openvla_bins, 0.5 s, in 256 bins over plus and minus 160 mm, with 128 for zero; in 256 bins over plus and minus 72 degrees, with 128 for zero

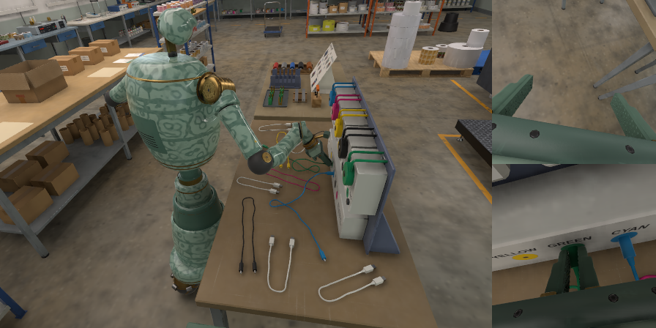R 376 -8 1262, 69 65 32, -16 57 -80, 13. L -381 -443 1742, 46 30 84, 77 34 -54, 110. Base. Camera 1674, -5 -81 -58

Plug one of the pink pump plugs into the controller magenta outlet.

118 126 127 128 127 130 74 128 128 128 128 128 128 255 128 128 128
